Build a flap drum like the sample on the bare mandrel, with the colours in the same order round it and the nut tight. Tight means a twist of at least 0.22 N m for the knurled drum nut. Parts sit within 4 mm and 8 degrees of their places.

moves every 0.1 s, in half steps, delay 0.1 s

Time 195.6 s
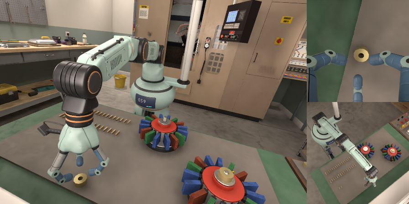C524 R459588327497599489556511582042t500471632i525515633m475515633e481516418

R494536508503500500500t500506500i496497500m504497500
R496542507
R499536501i496497500m505497500
R500520500t500503500i495498500m505498500
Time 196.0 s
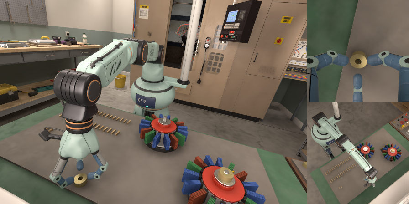C524 R459594328497599490556510582036t500475632i523513633m477513633e481519418

Rt500502500i495498500m505498500
Rt500497500i495498500m505497500
R500502500t500501498i495497497m504497497
Rt500509495i486492490m514492490
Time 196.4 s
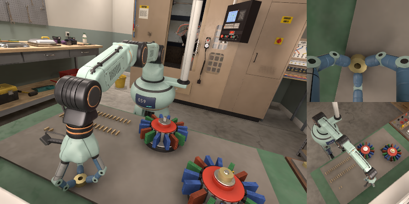C524 R459596328497599490556510582029t500476633i520511633m481511633e481520418

Rt500517490i478487481m522488481
Rt500515492i480489485m519490485
Rt500513493i481490486m517490487
R500498500m516490488
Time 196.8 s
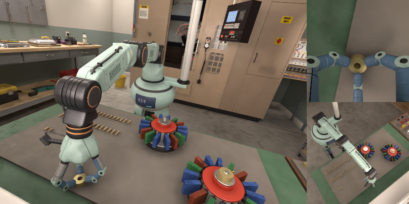C524 R459596328497599490556510582027t500477631i519510633m483510632e481520418

R500486500
R503474503
R519470518500496500500
R537472534500492500500t500513492i480490485m517489487
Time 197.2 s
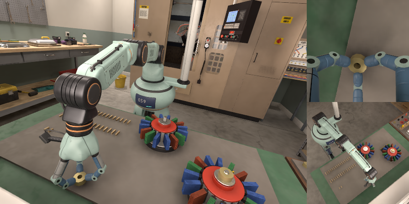C524 R459593329497599490556510583027t500477632i519510633m483510632e482512419

R547474544500490500500t500516489i477489481m521487483
R556470554501486499500t500518488i475487479m523486481
R569466564501484499500
R576462572500484500500
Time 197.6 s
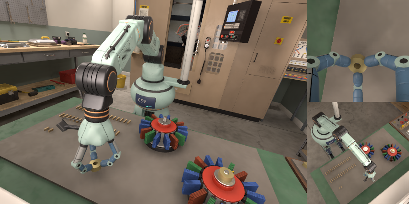C524 R469588337498599489549510587027t500477632i519510632m483510632e485494423

R578462575500482500500i474488479
R578462575503482500500
R577462573503484500500
R576464572501484499500
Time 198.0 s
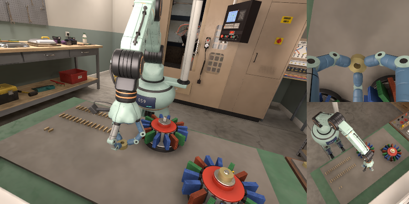C524 R485580353499599489537511592027t500477632i519510633m483510632e493472434

R576464572501482499500
R578462572504482499500
R578462572504484499500
R574468570501484499500
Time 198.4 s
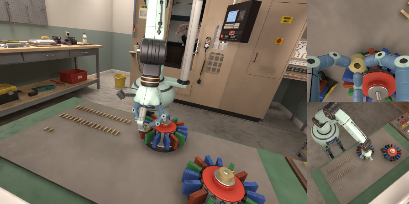C524 R502572368501599489525511596027t500477632i519510633m483510632e499459445

R571474567501484499500
R555486550503488500500
R533496529503492500500
R515500513
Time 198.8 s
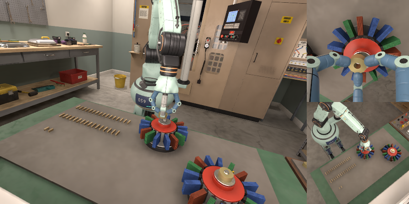C524 R517567382502599489515511598027t500477632i519510633m483510632e504450455

hold
hold
hold
R500506500
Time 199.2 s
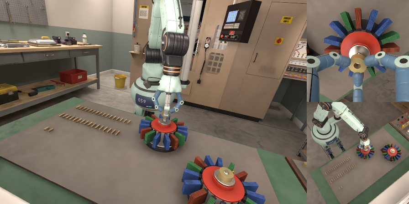C524 R519567384502599490513510599027t500477632i519510633m483510632e505450456

R501512501
R501516501
R501516501
R500514500t500518487i474489479m522486482
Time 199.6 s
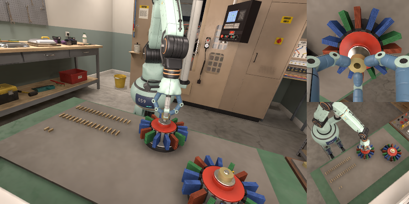C524 R519570384502599490513510599027t500477632i519510633m483510632e505451455

R500512500
R500508500
R500502500
hold
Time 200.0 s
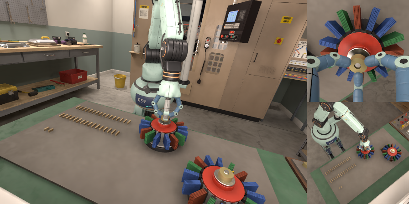C524 R519572384502599490513510599027t500478631i519511633m483511633e505451454

hold
Rt500509495i485494491m512491492
Rt500499500i499500500m501500500
Rt500498500i502501500m498501500
Rt500496500i504502500m496502500
Rt500494501i505503500m493504500
Rt500496501i504503500
Ri502502500m496502500
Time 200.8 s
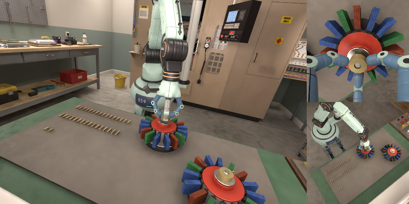C524 R519572384502599490513510599037t500473632i523513633m478514633e505452454

Rm499500500
R500502500503500500500
R499502499507500502500
R497502497511500503500
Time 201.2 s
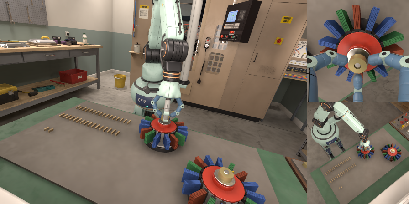C524 R519572384502600493513507599040t500472632i525514633m476514633e505452453

R499500496514500503500
R500500497511500503500
R500502500506500500500
hold
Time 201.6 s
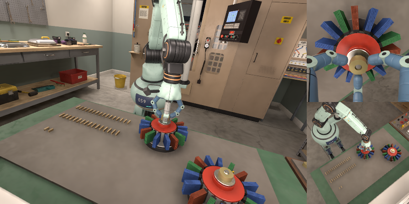C524 R519572384500600500513500599040t500472632i525514633m476514633e506455450

hold
Rt500505501i495497500m504497500
hold
Rt500505500m505497499
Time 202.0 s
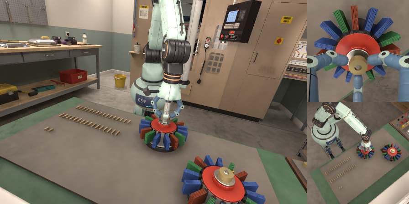C524 R518572384500600500513500599036t500474633i523513633m477513633e506455450

Rt500503500i495497500m505497500
Rt500503500i499499500m501500500
Rt500502498i494497496m505497497
Rt500509493i484491488m515491489
Rt500512491i481489485m519489485
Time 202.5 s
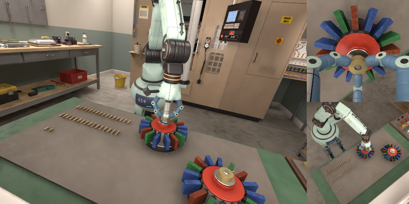C524 R518572384500600500513500599029t500478633i519511633m480511633e506455450

Ri482490487m518490487
Rt500511493
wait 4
R499496499
hold
Rt500512493i482489487m519490487
Rt500513491i479488484m521488484
Rt500515490i477487482m523487482
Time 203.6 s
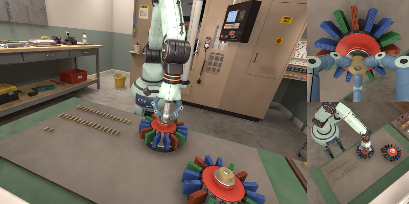C524 R518572384500600500513500599027t500479632i519511632m481511632e506455450

R500500500500508500500t500516489i476486480m524486480
R500500500500548500500
R500500500501590501500t500515490i478487482m522487482
R500500500501612501500t500512493i481489487m518489487
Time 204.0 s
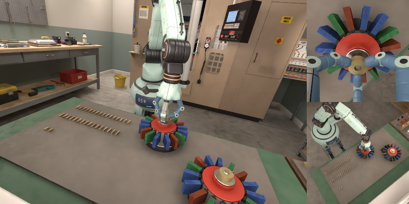C524 R518572384500600500546500589027t500479632i519511632m481511632e506455450

R500500500500614500500t500513491i479488484m520488484
R500500500499616501500t500515490i477487482m522487482
R499500499501614501500t500516489i476487480m523486480
R499500499501614501500
